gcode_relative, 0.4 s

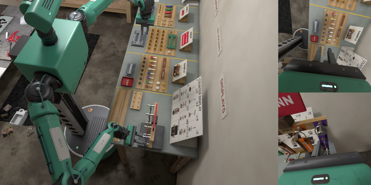R 565 -258 219, 92 1 -38, 1 -100 -1, 26. L 456 376 461, -1 0 -100, 100 0 -1, 21. Base. Camera 578 -593 1299, -8 51 -85, 99 17 1

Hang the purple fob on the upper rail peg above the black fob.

T1 G91 G1 X0.3 Y-0.1 Z-3.1 A0.0 B0.0 C0.0 S39.7
